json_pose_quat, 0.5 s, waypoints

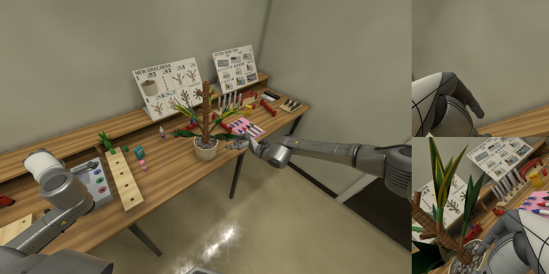R 677 29 171, -7 94 -34, 100 5 -6, 14, tips 15 29 134, 16 72 135, 7 47 80, -11 44 71. L 353 638 261, 34 64 -68, -15 -68 -72, 14, tips 15 -29 134, 17 -72 135, 7 -47 80, -11 -44 71. Base. Camera 135 20 713, 71 16 -69, 22 -98 0
{"right": {"position": [0.677, 0.029, 0.171], "rotation": [0.435, -0.576, -0.580, -0.378], "gripper": 0.014, "thumb": [0.015, 0.029, 0.134], "index": [0.016, 0.072, 0.135], "middle": [0.007, 0.047, 0.080], "ring": [-0.011, 0.044, 0.071]}, "left": {"position": [0.353, 0.638, 0.261], "rotation": [0.375, -0.907, 0.138, -0.131], "gripper": 0.014, "thumb": [0.015, -0.029, 0.134], "index": [0.017, -0.072, 0.135], "middle": [0.007, -0.047, 0.080], "ring": [-0.011, -0.044, 0.071]}, "base": [0.000, 0.000, 0.000]}

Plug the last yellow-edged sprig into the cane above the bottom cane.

{"right": {"position": [0.564, 0.075, 0.155], "rotation": [0.446, -0.540, -0.651, -0.293], "index": [0.017, 0.072, 0.135], "middle": [0.006, 0.047, 0.080], "ring": [-0.011, 0.044, 0.072]}, "left": {"rotation": [0.376, -0.907, 0.138, -0.131], "ring": [-0.011, -0.043, 0.070]}, "base": [0.000, 0.000, -0.001]}
